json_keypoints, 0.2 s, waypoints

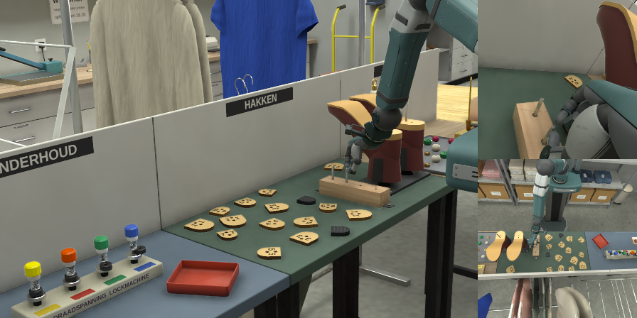R 611 -230 872, 26 18 -95, 68 -73 4, 7, tips 17 31 106, 18 62 108, 6 43 74. Base. Camera -359 1305 1440, 64 -71 -28, -75 -66 -4
{"arm": {"points": [580.2, -252.1, 986.3, 601.8, -220.4, 871.8, 620.2, -240.1, 873.0], "thumb": [17.4, 30.7, 106.4], "index": [17.9, 62.1, 108.2], "middle": [6.1, 43.2, 74.3]}, "base": [0.0, 0.0, 0.000]}

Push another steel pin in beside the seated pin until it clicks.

{"arm": {"points": [580.2, -252.3, 979.0, 601.5, -220.3, 864.5, 620.5, -240.5, 865.7], "thumb": [17.4, 27.2, 106.4], "index": [18.9, 57.1, 108.2], "middle": [6.1, 43.4, 74.6]}}
